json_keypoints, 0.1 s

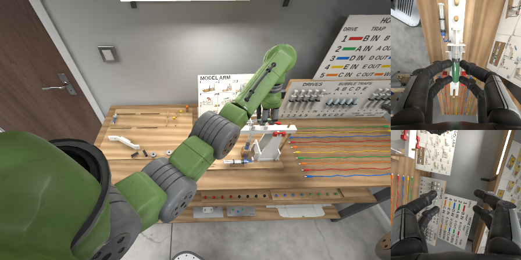R 698 -251 498, 67 66 -34, 15 33 93, 70, tips 18 -43 146, 18 43 146, -18 43 147, -18 -44 146. L 675 31 275, 6 -11 -99, 87 49 0, 12, tips 18 13 147, 18 -14 146, -18 -14 146, -18 14 146. Base. Head 29 49. Camera 104 36 778, 58 32 -75, 48 -88 0
{"right": {"points": [618.2, -330.7, 538.5, 691.6, -266.0, 455.8, 704.9, -236.4, 539.6], "thumb": [18.4, -43.1, 146.3], "index": [18.4, 42.7, 146.4], "middle": [-18.4, 43.5, 146.5], "ring": [-18.4, -43.5, 146.5]}, "left": {"points": [668.2, 44.2, 393.8, 688.8, 39.2, 274.6, 661.0, 23.5, 274.8], "thumb": [18.0, 13.5, 146.7], "index": [18.4, -14.4, 146.3], "middle": [-18.4, -14.2, 146.1], "ring": [-18.4, 13.9, 146.1]}, "base": [0.0, 0.0, 0.000], "head": [0.501, 0.848]}

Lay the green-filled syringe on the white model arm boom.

{"right": {"points": [618.5, -330.4, 538.4, 692.0, -265.7, 455.8, 705.2, -236.1, 539.4], "thumb": [18.2, -42.5, 146.3], "index": [18.4, 43.6, 146.4], "ring": [-18.4, -43.2, 146.4]}, "left": {"points": [667.6, 43.1, 393.9, 682.8, 35.1, 274.7, 665.4, 25.3, 274.8], "thumb": [17.7, 7.1, 144.4], "index": [19.4, -5.8, 143.3], "middle": [-17.4, -6.1, 144.0], "ring": [-17.4, 6.1, 143.2]}, "base": [0.1, 0.0, 0.000], "head": [0.503, 0.848]}
